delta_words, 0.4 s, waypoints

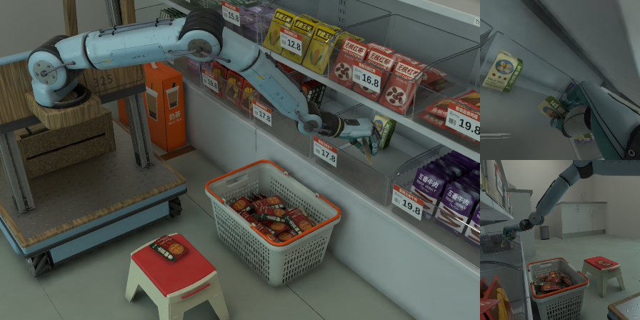R 383 907 1466, 48 87 9, 86 -49 15, 5, tips 15 33 125, 21 54 126, 4 53 125, -12 47 122, -28 49 109. Camera 1290, 0 54 84, 100 -1 0

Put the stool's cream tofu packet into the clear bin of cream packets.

R right 9 down 39 away 6 tipnear 3 tipleft 18 close 5t500503499i500498499m500501500r500500500l500500500
